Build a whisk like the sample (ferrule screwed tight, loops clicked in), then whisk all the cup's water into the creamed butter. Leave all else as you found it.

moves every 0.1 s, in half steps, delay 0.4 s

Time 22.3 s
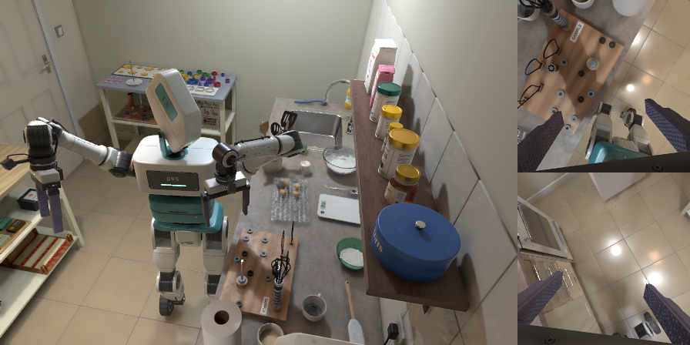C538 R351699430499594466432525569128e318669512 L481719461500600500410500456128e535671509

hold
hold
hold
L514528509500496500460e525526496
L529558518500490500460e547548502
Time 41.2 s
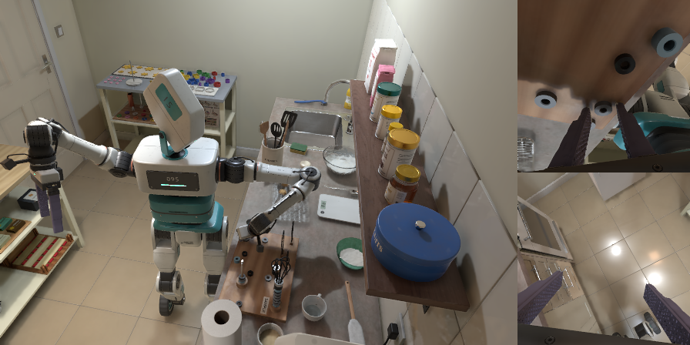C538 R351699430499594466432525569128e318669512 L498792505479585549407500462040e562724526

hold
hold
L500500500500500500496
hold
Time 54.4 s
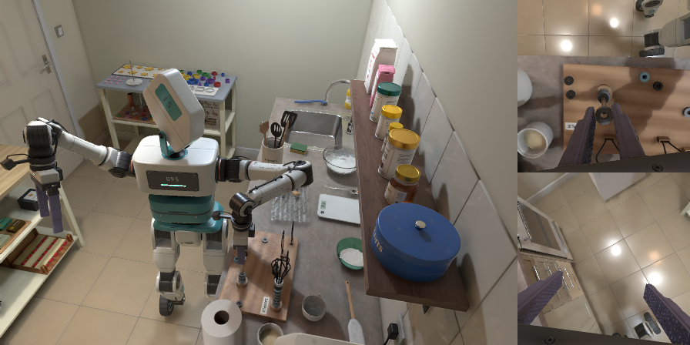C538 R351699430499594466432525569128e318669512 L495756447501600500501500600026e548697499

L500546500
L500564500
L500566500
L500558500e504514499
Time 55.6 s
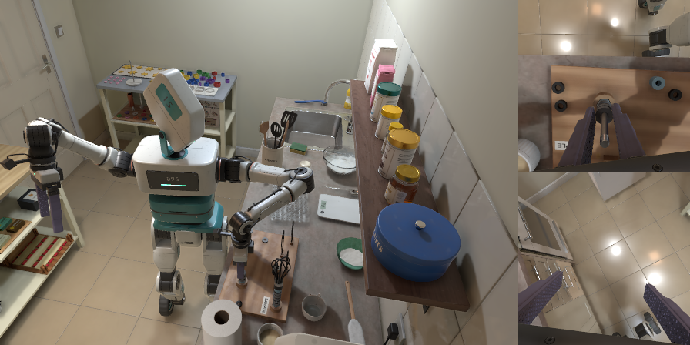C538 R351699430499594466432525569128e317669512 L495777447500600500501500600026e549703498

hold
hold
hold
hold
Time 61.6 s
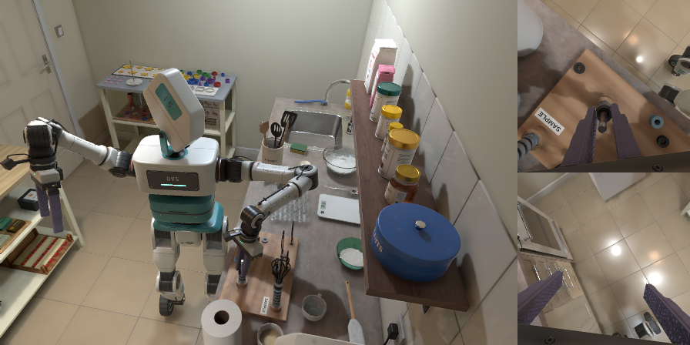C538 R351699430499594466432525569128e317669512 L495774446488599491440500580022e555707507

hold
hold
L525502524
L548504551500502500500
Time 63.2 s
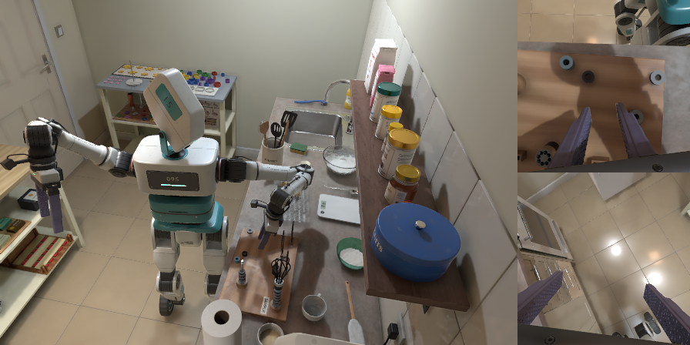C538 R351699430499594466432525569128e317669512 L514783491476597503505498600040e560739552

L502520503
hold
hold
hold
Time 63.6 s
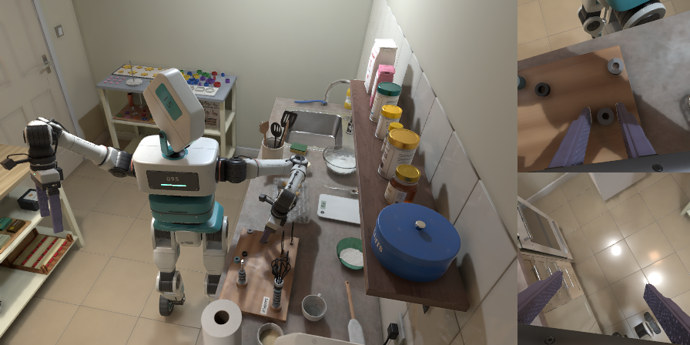C538 R351699431499594466432525569128e317669512 L517791503472596509532500595040e554739568

L500500500500500500482
hold
hold
hold
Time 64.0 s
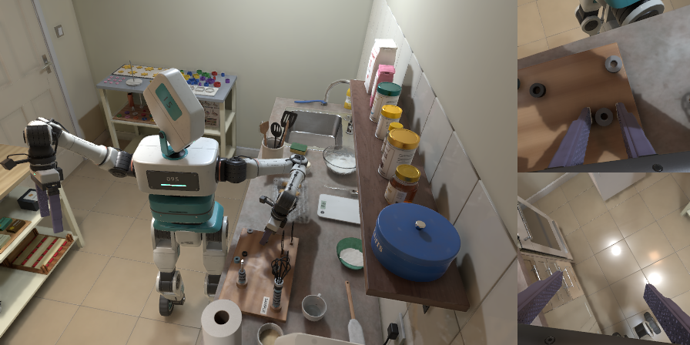C538 R351699430499594466432525569128e318669512 L517792503472596509533500595040e554738569

hold
hold
hold
hold
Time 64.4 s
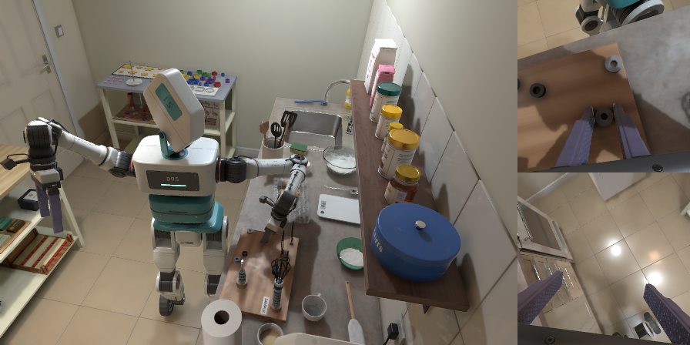C538 R351699430499594466432525569128e318669512 L517792503472596509533500594026e554738569

L488482471
L477462442
L470450427
L468444424
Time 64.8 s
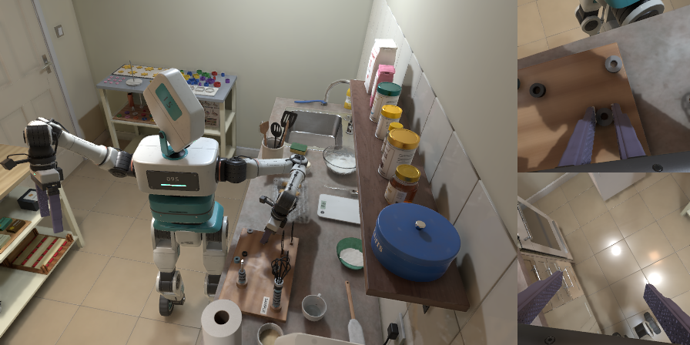C538 R351699430499594466432525569128e318669512 L517792503472596509533500594026e554738569

L467440422500496500500
L467438422500490500500
L468436424498486501500
L468436424498484501500
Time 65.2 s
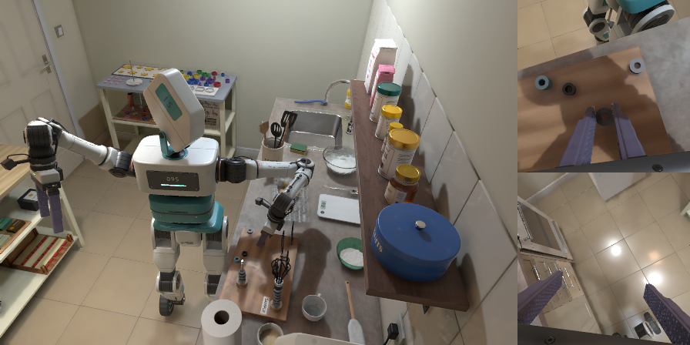C538 R351699430499594466432525569128e318669512 L512784491472596510533500594026e560733555

L468436424498484501500
L470438423498484501500
L470444423500484500500e479452428
L468454424500484500500
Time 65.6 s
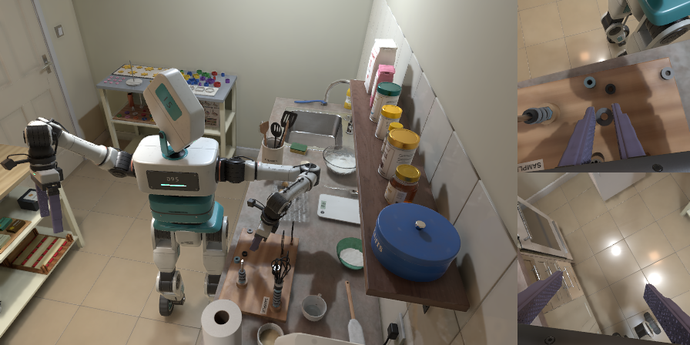C538 R351699430499594466432525569128e318669512 L505770474472596508525500597026e563724533

L473474430497486500500
L477496442498490501500
L488502467
L496502491
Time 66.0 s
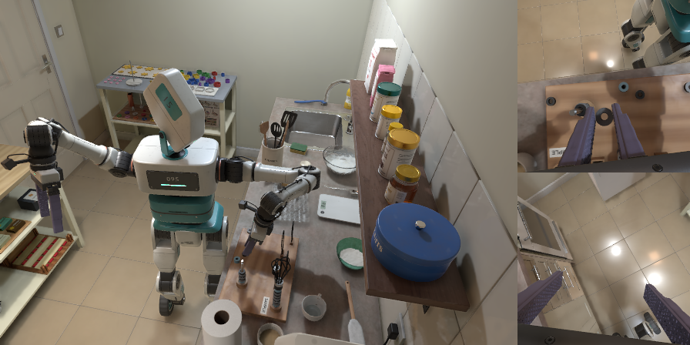C538 R351699430499594466432525569128e318669512 L498757457471596505513499599026e559714515

hold
hold
L500512500
L500528500
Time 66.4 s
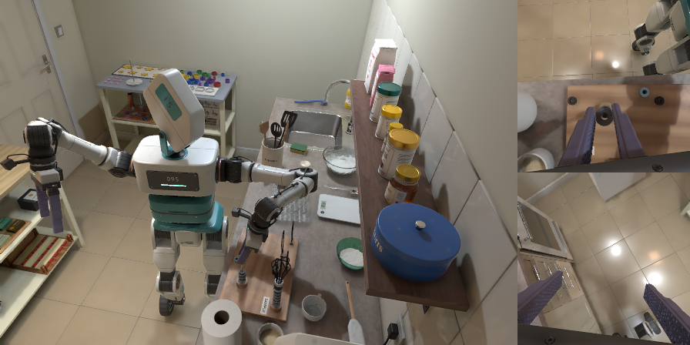C538 R351699430499594466432525569128e318669512 L494755446470595503508499600026e555709505

L500550500500498500500
L500568500
L500564500
L501548502
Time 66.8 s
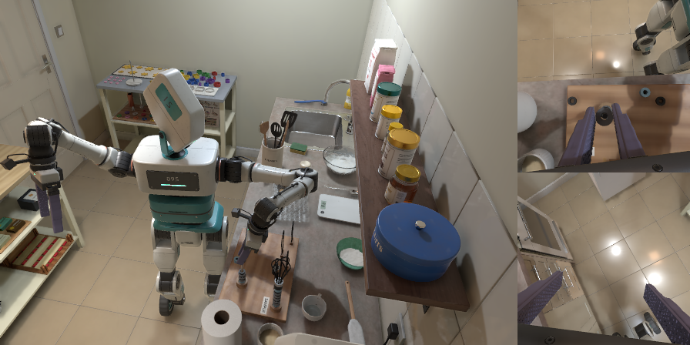C538 R351699430499594466432525569128e318669512 L494757447470595502508500600026e555710506

L501524502
hold
L500500500
hold
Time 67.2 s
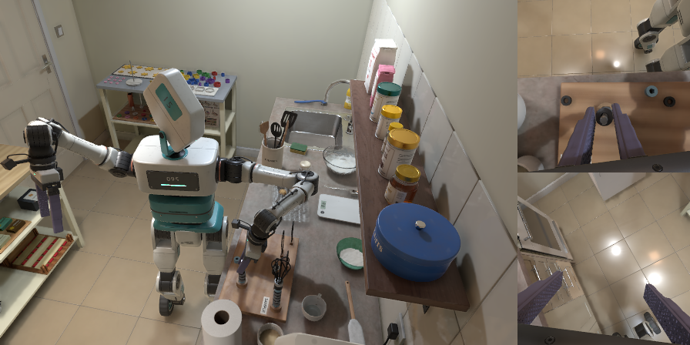C538 R351699430499594466432525569128e318669512 L494770447470595502507500600026e556714507

L500500500500500500514
hold
hold
hold
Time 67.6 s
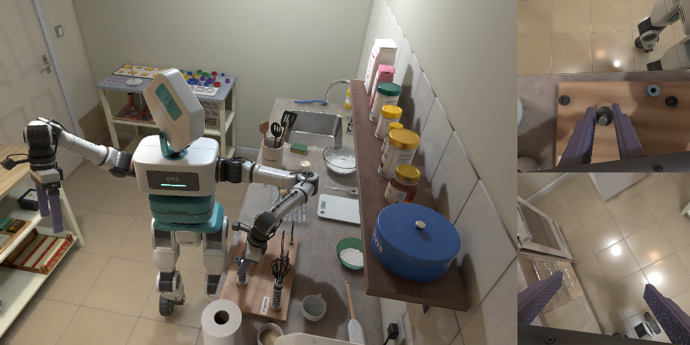C538 R351699430499594466432525569128e318669512 L494772447470595502507500600026e556715507

hold
hold
L470504497498500491496e486482475
L444510492498500484500e470470447
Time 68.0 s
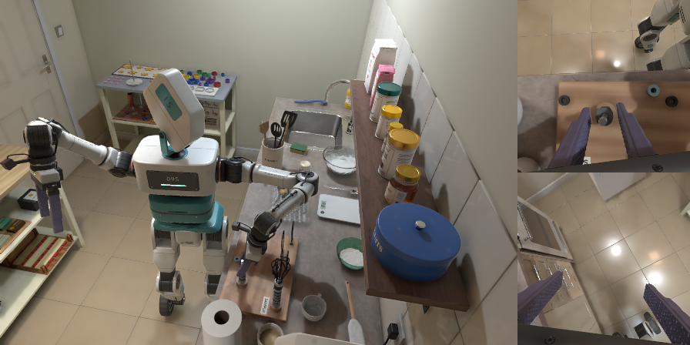C538 R351699430499594466432525569128e318669512 L494772447470595502507500600040e556715507

L451520472500500483500
L474532452500500483500
L491544432498500481500
L500552423497500480500
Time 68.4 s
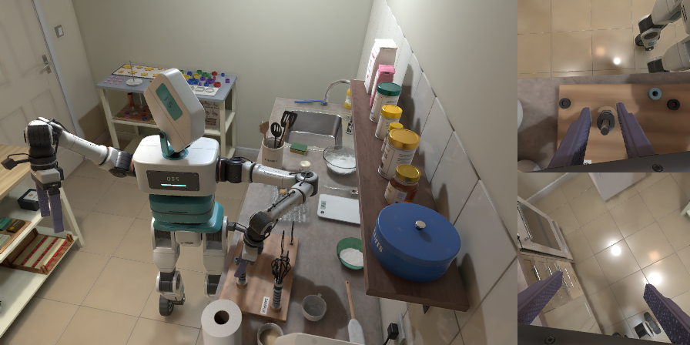C538 R352699431499594466431524569128e318669512 L490772446474597501507500600040e555713505

L501556432497500480500
L500556447497500482500e454504452
L500548470497500490500
L500536490498500494500
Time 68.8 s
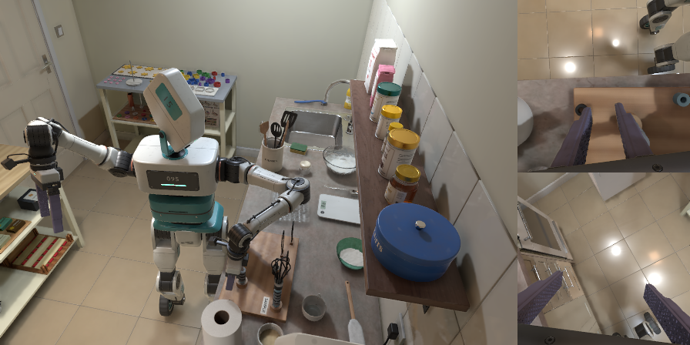C538 R351699431499594466432525569128e317669512 L485780435489599502507499600036e546710490

L502520499
hold
hold
hold
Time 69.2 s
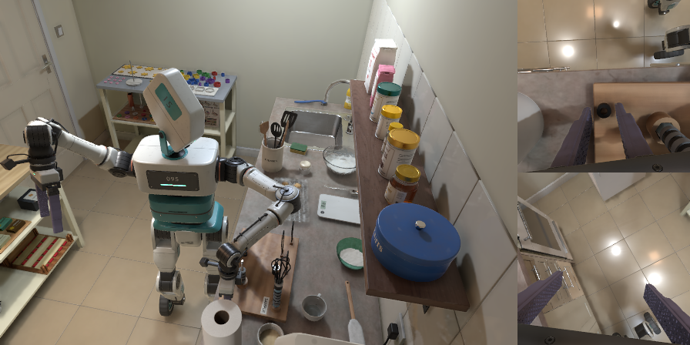C538 R351699430499594466432525569128e317669512 L485791425500600501507499600036e536711479

L500500500500500500482
hold
hold
hold
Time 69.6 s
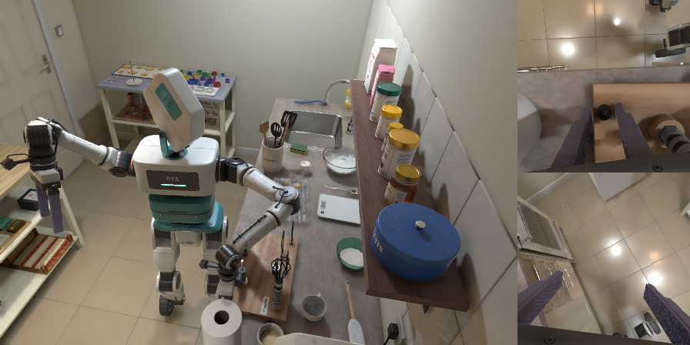C538 R351699430499594466432525569128e317669512 L485793425500600500507500600036e535712479

hold
hold
L500500500500500500496
hold
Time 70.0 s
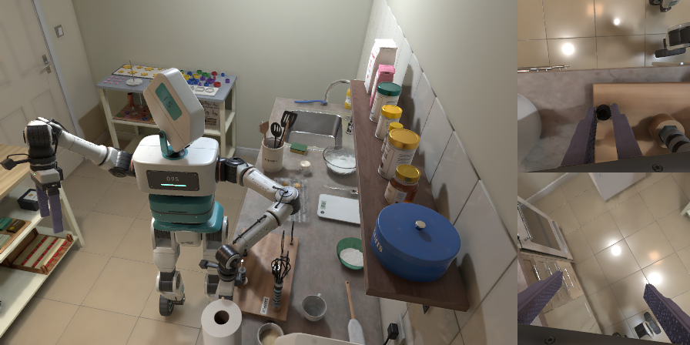C538 R351699430499594466432525569128e317669512 L485793425500600500507500600022e535712479

hold
L500464500
L502426503
L506406515e510462520
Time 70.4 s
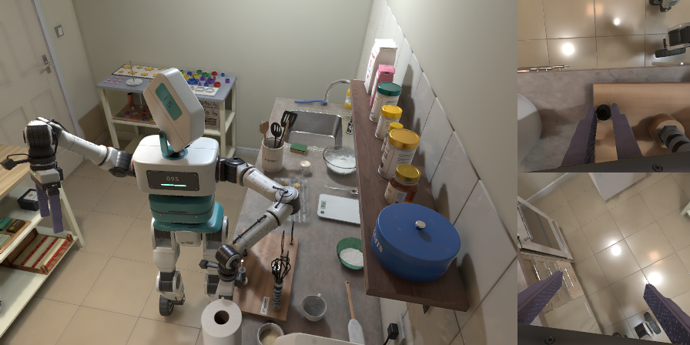C538 R351699430499594466432525569128e317669512 L485793425500600500507500600022e535712479

L512404526e516460528
L520406537e524466535
L527410550e530472543
L528420554e531480544
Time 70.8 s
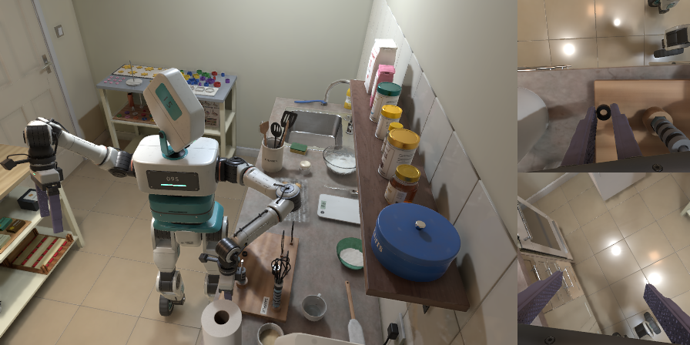C538 R351699430499594466432525569128e317669512 L485783426500600500507500600022e536709480

L526436555e530488543
L529464556e532500543
L528490554e531508542
L517502532
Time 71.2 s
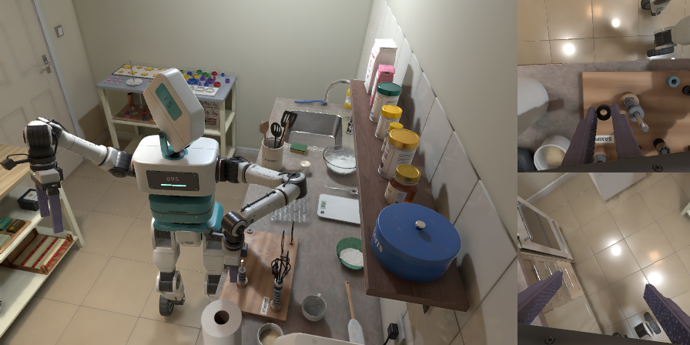C538 R351699430499594466432525569128e317669512 L490762435500600499507501600022e541702488

hold
L500502500
hold
L500502500
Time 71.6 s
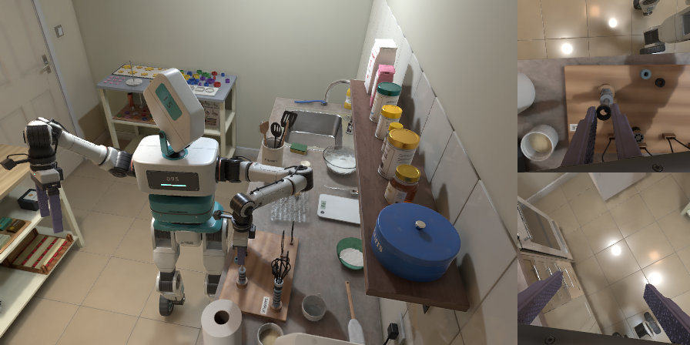C538 R351699431499594466432525569128e317669512 L496756446500600499507500600022e548701497

L500512500
L500524500
L500544500
L500558500498500501500
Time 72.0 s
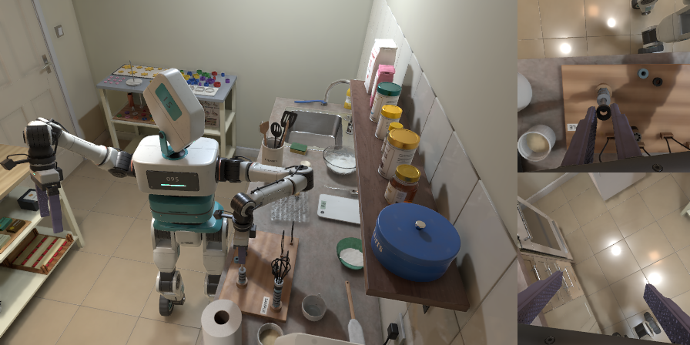C538 R351699430499594466432525569128e317669512 L496756447500600500507500600022e549702498

L500556500
L500540500
L499520498
L500506500
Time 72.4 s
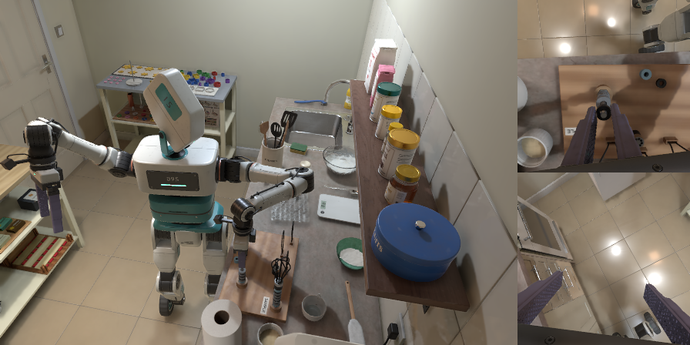C538 R351699430499594466432525569128e318669512 L496763447500600500507500600022e549704498

hold
hold
L500500500500500500518
hold
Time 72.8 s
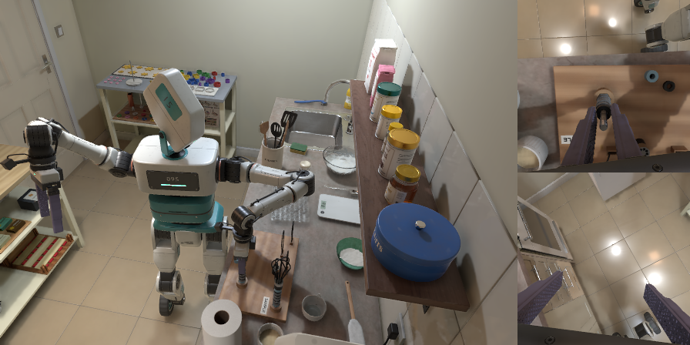C538 R351699430499594466432525569128e318669512 L496770447500600500507500600022e551707498

hold
hold
hold
hold
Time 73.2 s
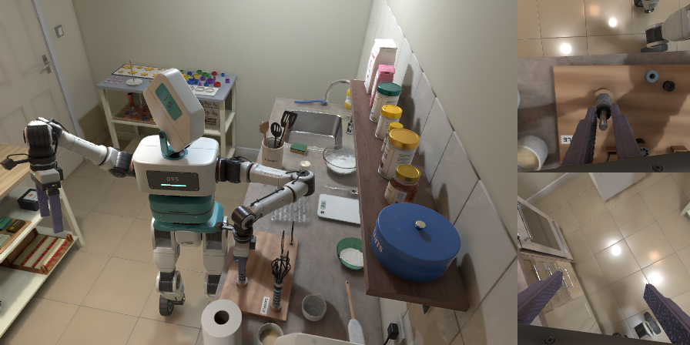C538 R351699430499594466432525569128e318669512 L496771447500600500507500600022e551707499

hold
hold
L530484503
L554470509
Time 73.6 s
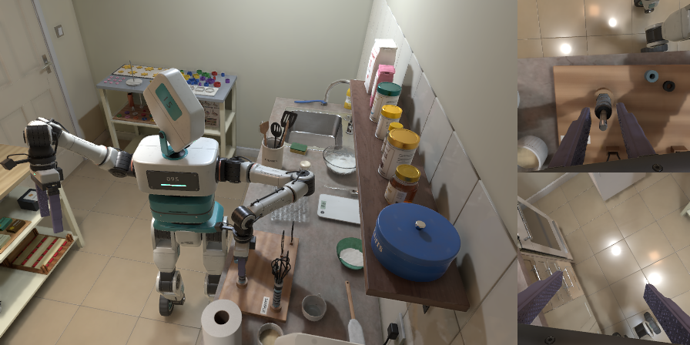C538 R351699430499594466432525569128e318669512 L496771447500600500507500600040e551707499

L556476531
L542492553503502500500
L519510576508514504500
L498524591514528509500
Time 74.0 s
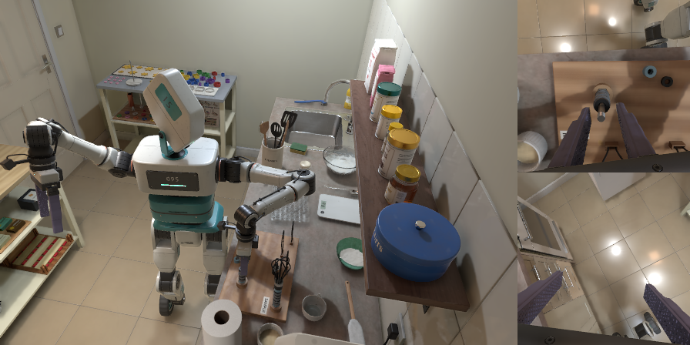C538 R351699430499594466432525569128e318669512 L500768447500600500507500600040e552708500

L490532600519540516500
L490532603520546520500
L490530603521546524500
L488528601519546526500
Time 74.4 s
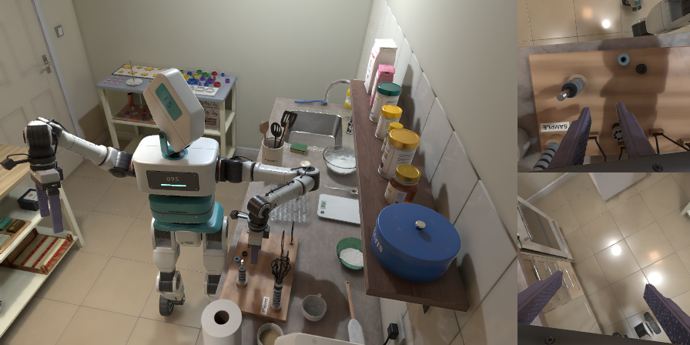C538 R351699430499594466432525569128e318669512 L507768461497600503514497599040e558713512

L488530601518546527500
L488530601517546530500
L489530598517546532500e500534563
L489530596514542532500e496536561
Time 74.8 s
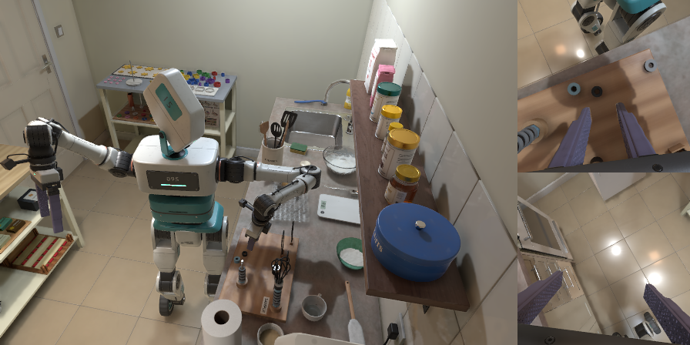C538 R351699431499594466432525569128e317669512 L505775483485597520548489587040e562720525

L493536580508530524500e492530559
L497542560505516514500e492520553
L500540533
L500534510500502500500
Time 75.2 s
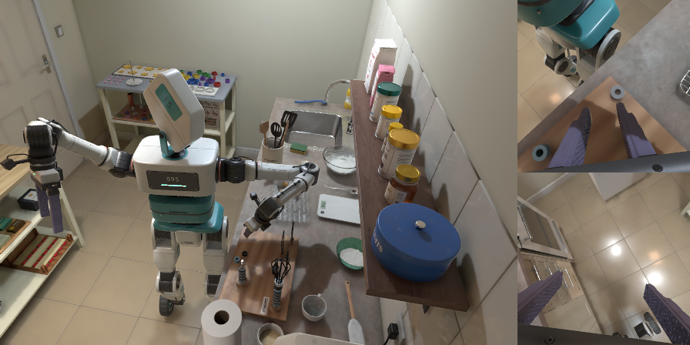C538 R351699430499594466432525569128e318669512 L502782505474589539577494564040e563727539

L501520502
L500506500500500500500
hold
hold
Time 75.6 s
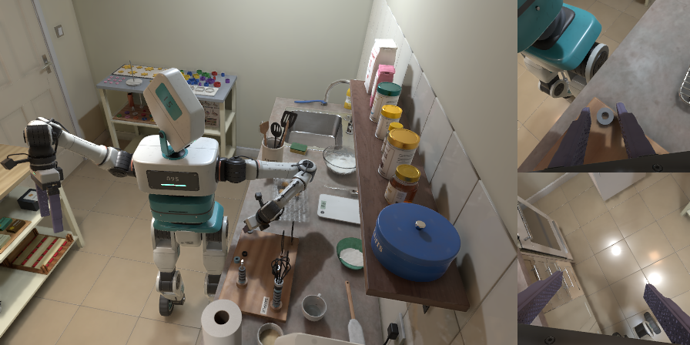C538 R351699431499594466432525569128e317669512 L501790516471585544583500555040e561732550

L502500499500500500482
hold
L500500500
hold
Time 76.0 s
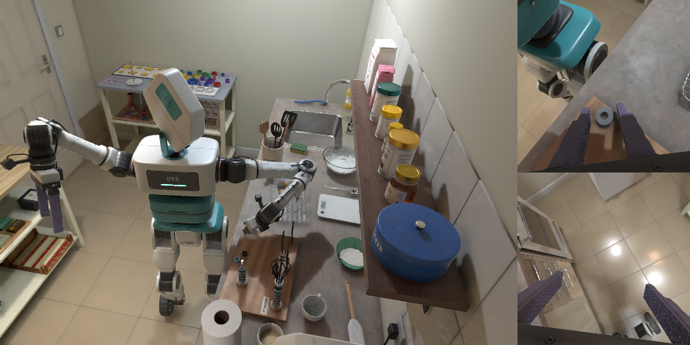C538 R351699431499594466432525569128e317669512 L501792516471585545584500555040e561732550

hold
hold
hold
hold
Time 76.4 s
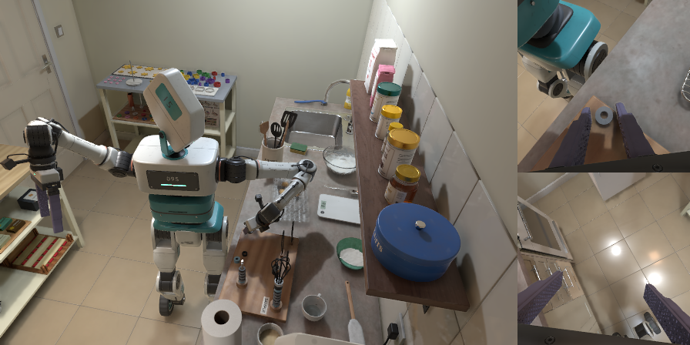C538 R351699430499594466432525569128e317669512 L501792516471585545584500555028e561732550

L495480466500480500500
L490460430500458500500
L488450411500448500500
L486446405500444500500
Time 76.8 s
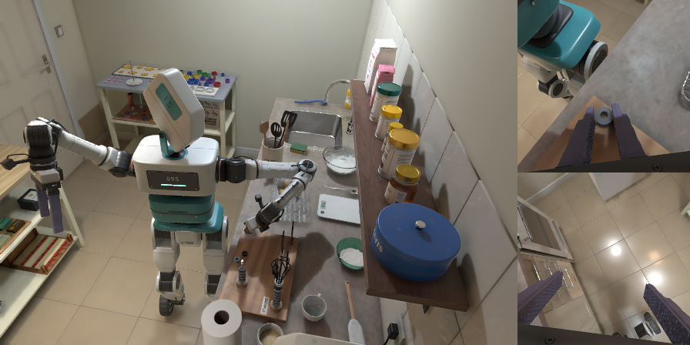C538 R351699430499594466432525569128e317669512 L501792516471585545584500555026e561732550

L488442404500440500500
L488438404498440501500e501496474
L488438404498440501500
L491438404500440500500
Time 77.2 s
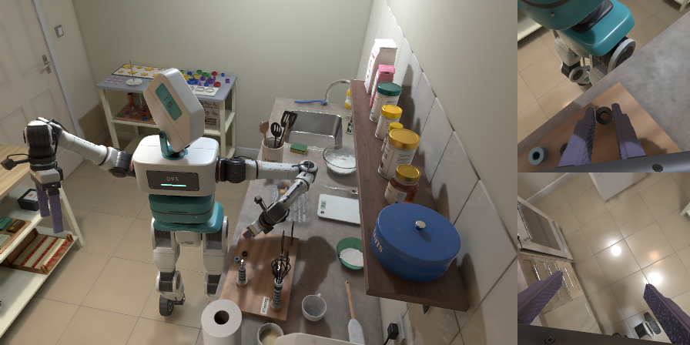C538 R351699430499594466432525569128e317669512 L499783501459585534563500578026e562730546

L494436405500442500500
L494438405500442500500
L492444403500442500500
L494454405498444501500
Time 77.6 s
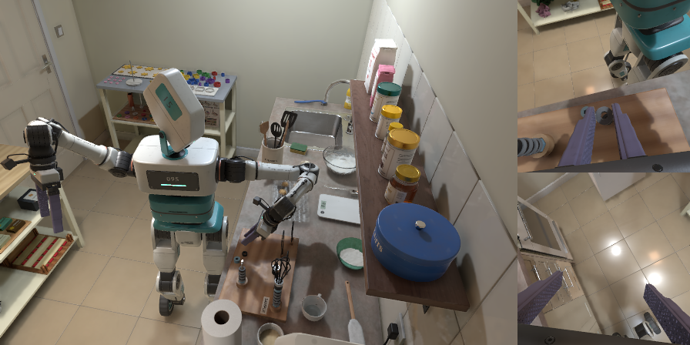C538 R351699430499594466432525569128e317669512 L497769480448585512522500598026e562728540

L495474414498452501500
L497494430498462501500
L500502460499478498500
L500502487499492498500
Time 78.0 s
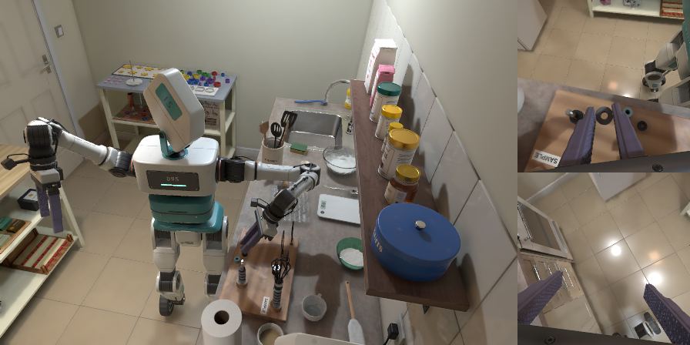C538 R351699430499594466432525569128e318669512 L495756459448585489478499598026e562723531

hold
hold
hold
hold
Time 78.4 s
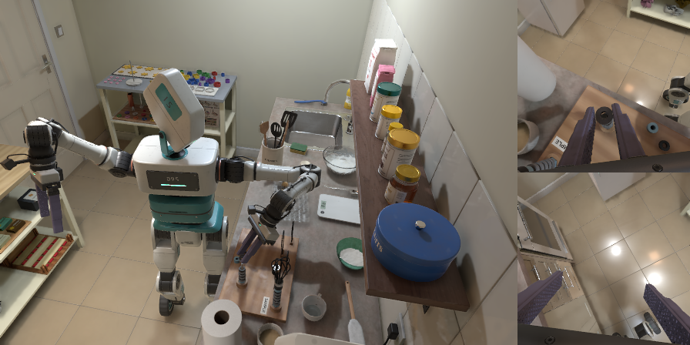C538 R351699430499594466432525569128e318669512 L495754446452585477456500590026e562719525

L498512501
L498524501
L500540500
L500550500
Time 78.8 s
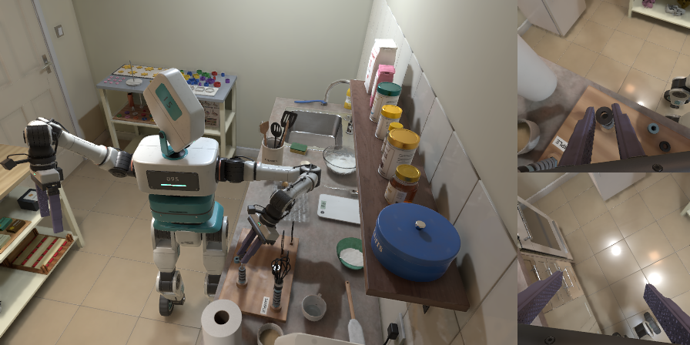C538 R351699430499594466432525569128e318669512 L495754446452585477456500590026e562719525

L500546500
L500534500
L500518500
hold
